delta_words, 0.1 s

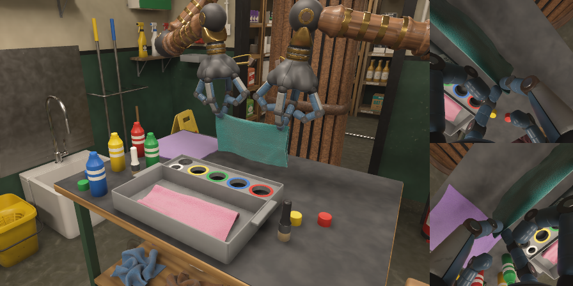R 23 258 924, 10 99 -7, -56 0 -83, 2, tips 0 -9 178, 34 0 132, 0 12 179, -34 0 132. L 194 258 799, -10 99 7, 56 0 83, 2, tips 0 9 178, 35 0 132, 0 -12 179, -34 0 132. Base. Camera 428, 0 37 93, 100 0 0

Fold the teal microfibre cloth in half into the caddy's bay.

R left 16 up 15 near 22 tipaway 0 close 2t500506496i500500501m500494497r500500501 L left 13 up 15 near 20 close 1t500494497i500500500m500506497r500500501 B500500500
